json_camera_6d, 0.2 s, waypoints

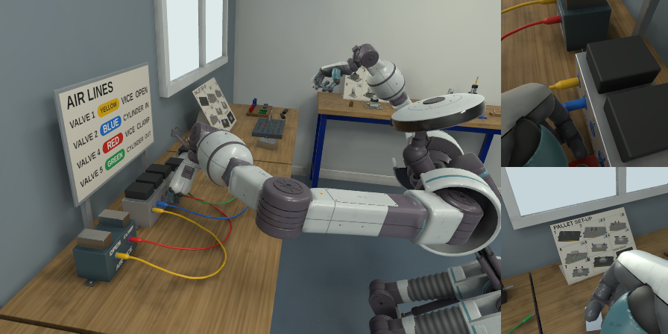R 312 -344 1573, -49 87 -5, -67 -34 65, 8, tips 24 38 133, 26 78 135, 9 55 93. L -273 102 1221, -41 55 73, 14 -75 64, 0, tips 24 -42 133, 28 -68 135, 9 -56 78. Base. Camera 657, 5 -91 -41
{"right": {"position": [0.312, -0.344, 1.573], "rotation": [-0.549, -0.360, -0.754, -0.674, -0.343, 0.655], "gripper": 0.008, "thumb": [0.024, 0.038, 0.133], "index": [0.026, 0.078, 0.135], "middle": [0.009, 0.055, 0.093]}, "left": {"position": [-0.273, 0.102, 1.221], "rotation": [-0.903, -0.364, -0.227, 0.141, -0.752, 0.643], "gripper": 0.000, "thumb": [0.024, -0.042, 0.133], "index": [0.028, -0.068, 0.135], "middle": [0.009, -0.056, 0.078]}, "base": [0.000, 0.000, 0.000]}

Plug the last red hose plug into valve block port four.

{"right": {"position": [0.311, -0.344, 1.573], "rotation": [-0.550, -0.360, -0.754, -0.674, -0.342, 0.655], "gripper": 0.008, "thumb": [0.024, 0.038, 0.133], "index": [0.026, 0.078, 0.135], "middle": [0.008, 0.055, 0.093]}, "left": {"position": [-0.283, 0.102, 1.222], "rotation": [-0.903, -0.363, -0.227, 0.141, -0.753, 0.643], "gripper": 0.000, "thumb": [0.028, -0.061, 0.123], "index": [0.032, -0.048, 0.121], "middle": [0.009, -0.056, 0.078]}, "base": [0.000, 0.000, 0.000]}
